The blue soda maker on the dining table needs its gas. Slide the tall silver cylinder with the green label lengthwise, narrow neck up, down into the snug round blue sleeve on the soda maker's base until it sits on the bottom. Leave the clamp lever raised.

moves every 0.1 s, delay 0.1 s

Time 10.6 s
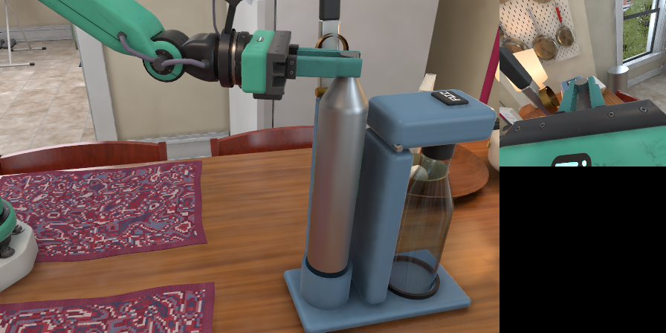C530 R534539377599501486486500401021

R500499501
R500500501
R500502501500500499500
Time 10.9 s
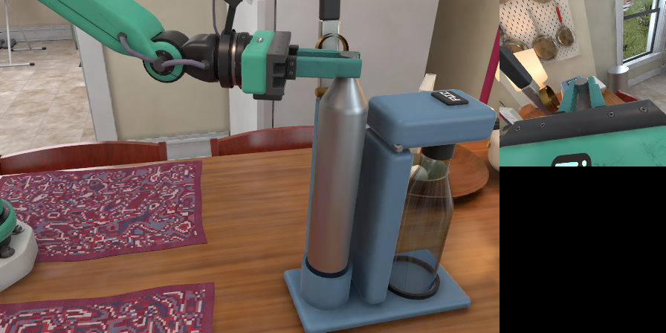C530 R534539377599501486486500401021

R500503500
R500503500
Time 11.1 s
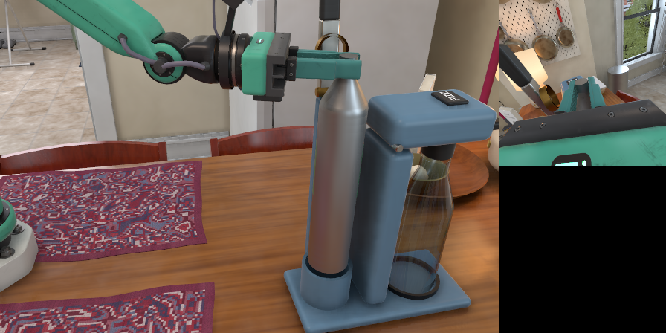C530 R534540377599500486486500401021

R500504500
R500504500
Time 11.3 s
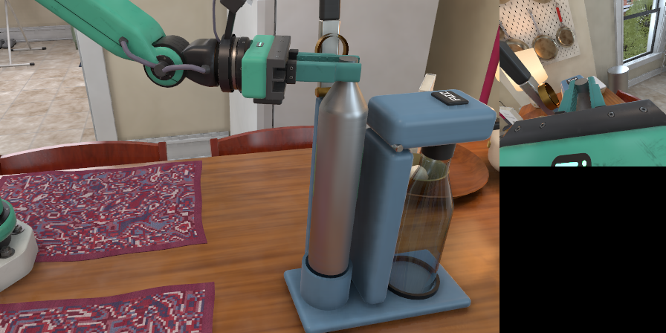C530 R534541377599501486486500401021

R500504500
R500506500
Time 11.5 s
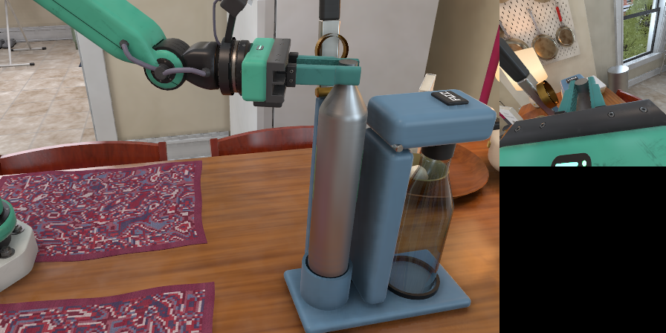C530 R534542377599500486486500401021

R500509500
R500514500
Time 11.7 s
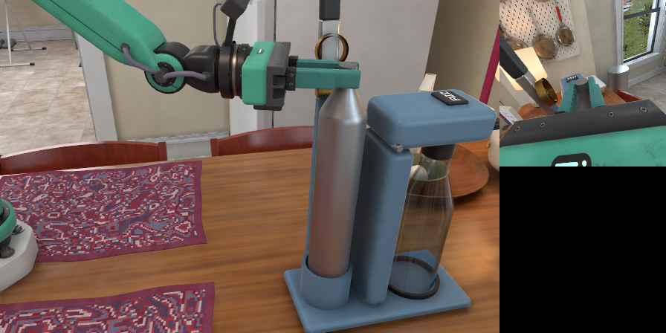C530 R534543377599500486486500401021

R500518500
R500520500
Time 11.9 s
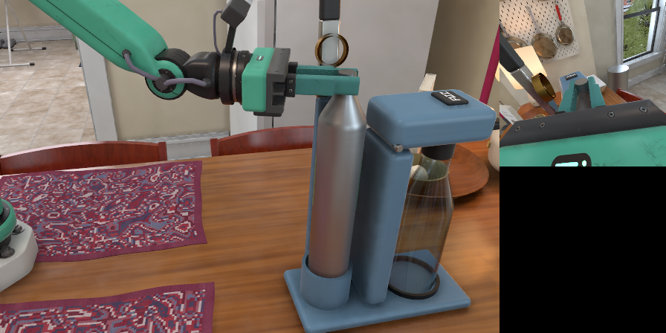C530 R534545377599500486486500401021

R499520500
R500519500
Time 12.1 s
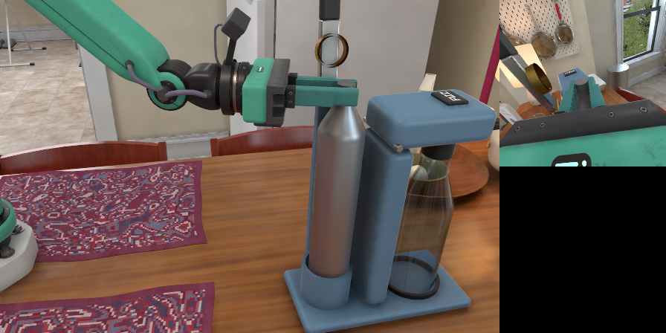C530 R534549377599500486486500401021

R500517500
R500512500500500500500
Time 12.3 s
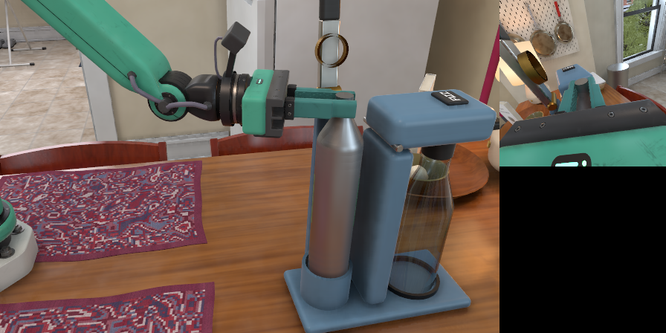C530 R534553377599500486486500401021

R500509500
hold
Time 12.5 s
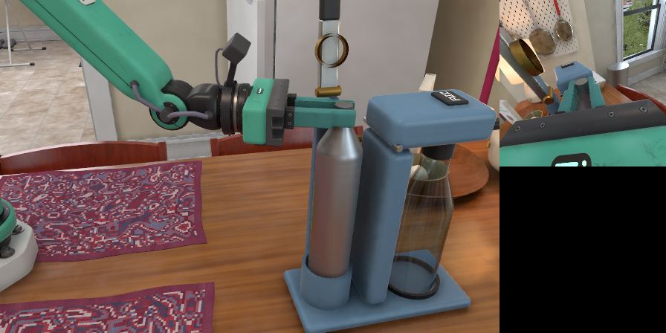C530 R534556377599501486486500401021

hold
hold
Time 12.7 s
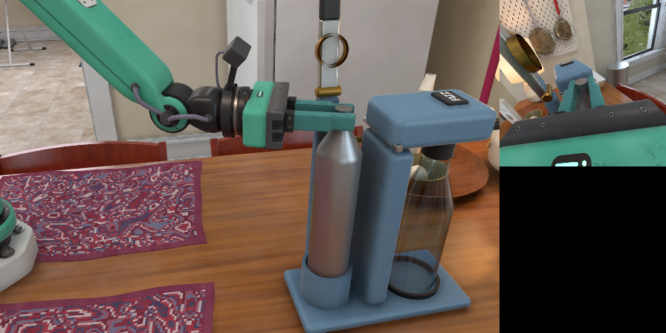C530 R534556377599501486486500401021

R500498500
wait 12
R500500500500500500510
R500500500500500500507
hold
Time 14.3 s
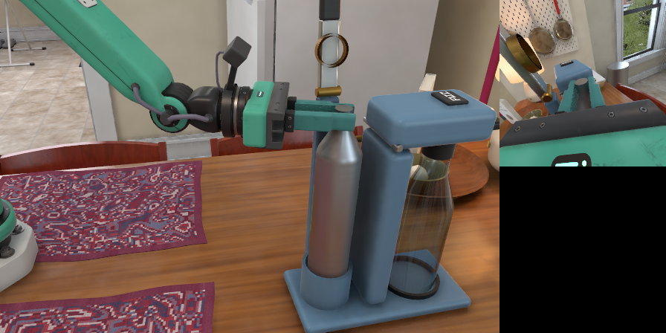C530 R534556377599501486486500401023

hold
R498504500
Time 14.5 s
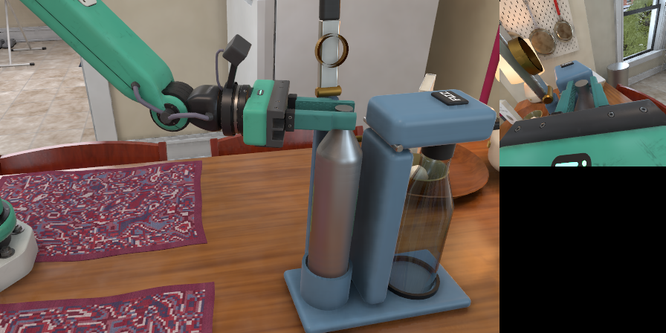C530 R534555377599500486486500401028

R495504501
R490504502
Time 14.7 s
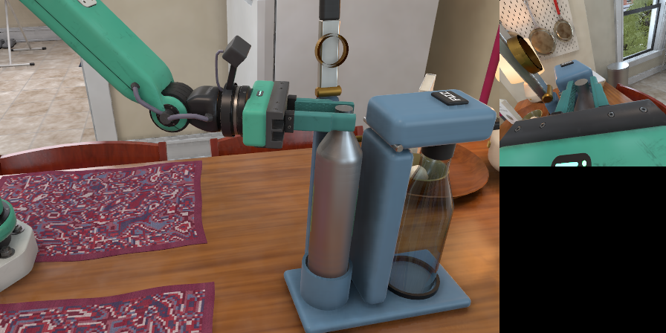C530 R533556377599501486486500401028

R483503503
R476501503
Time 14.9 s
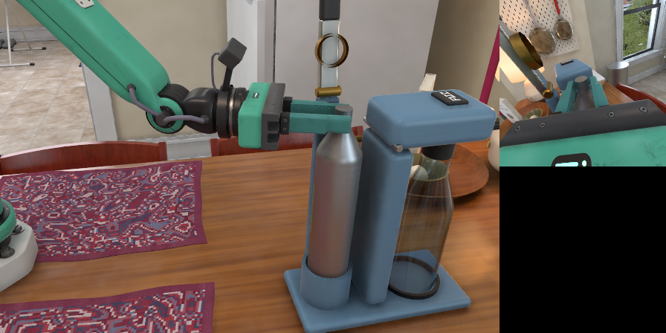C530 R532556378599501486486500401028

R467501504
R460500505
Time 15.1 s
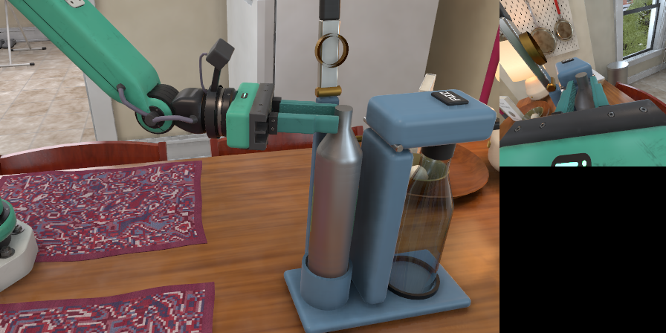C530 R526556378599501486486500401028

R454500506
R454500507500500500540
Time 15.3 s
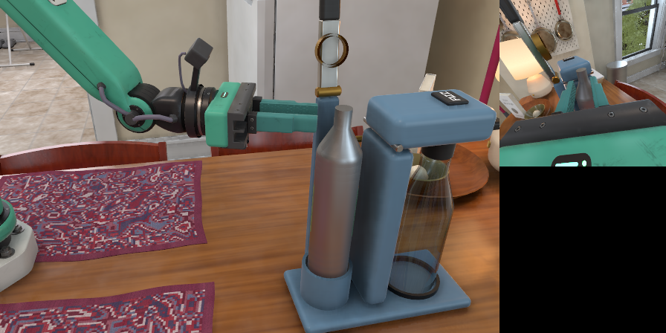C530 R521557379599501486486500401028

R458500506500500500540
R466500505500500500540
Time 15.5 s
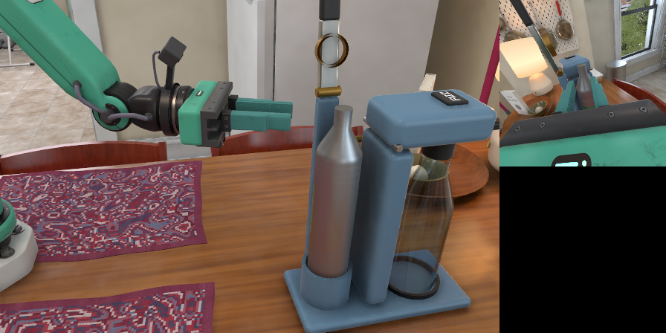C530 R511557381599501486486500401030

R475500503500500500540
R484500502500500500528
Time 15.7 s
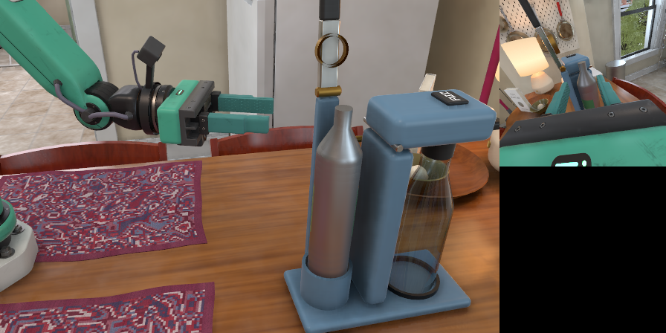C530 R507556381599501486486500401062

hold
hold
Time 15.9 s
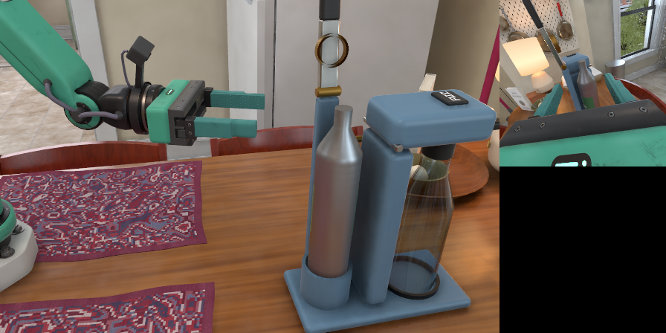C530 R505556382599501486486500401079

hold
hold
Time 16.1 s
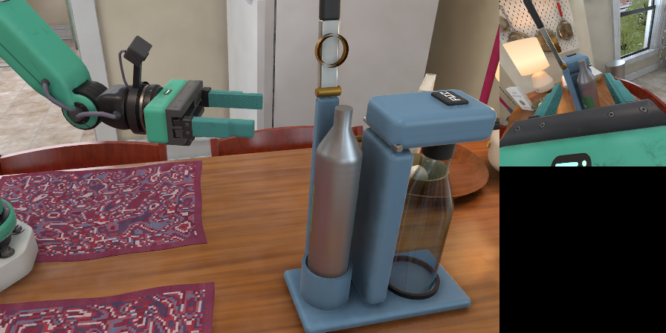C530 R504556382599501486486500401079

hold
hold
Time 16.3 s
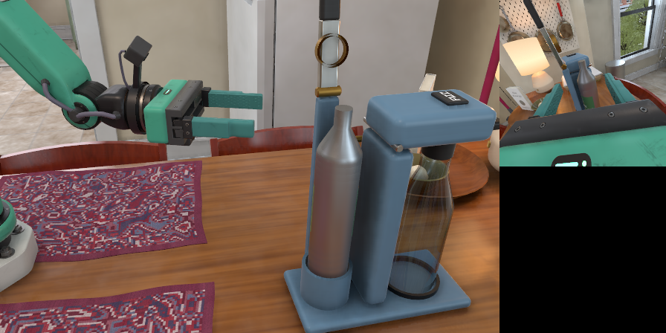C530 R504556382599501486486500401079

hold
hold
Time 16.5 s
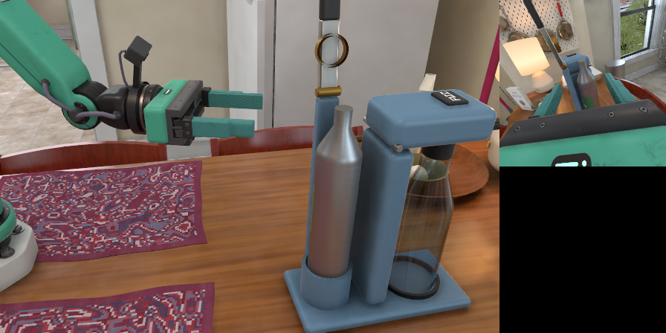C530 R504556382599501486486500401079

hold
hold
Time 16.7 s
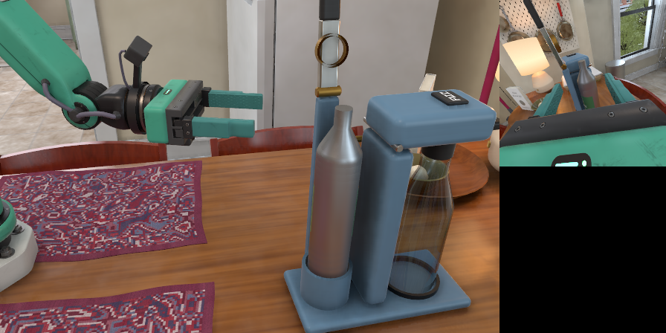C530 R504556382599501486486500401079

done
